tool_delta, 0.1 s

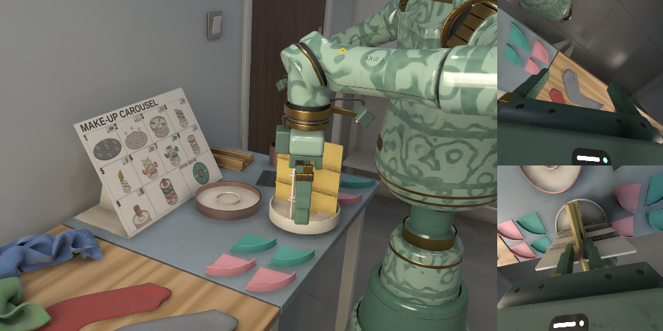R 153 447 1184, -2 100 1, 51 0 86, 24. L 95 358 709, 1 100 1, -10 1 -99, 110. Base. Camera 1440, 1 40 92, 100 -3 0

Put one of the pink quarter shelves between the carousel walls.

R501500483500500500500 L495491510500500513460 B500500500
